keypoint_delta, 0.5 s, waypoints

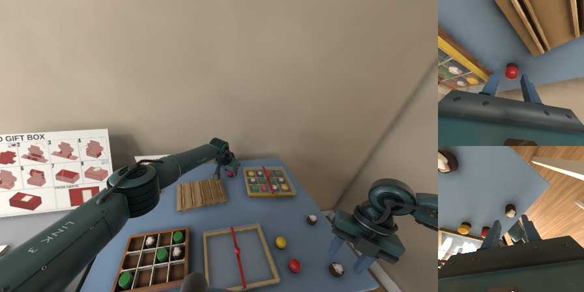R 326 456 153, -15 97 -21, 80 0 -60, 44. L 56 484 516, 27 89 36, -79 0 61, 44. Base. Camera 520, 0 55 83, 100 0 0

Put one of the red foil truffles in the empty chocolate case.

L500502500518500488483500514 B500500500
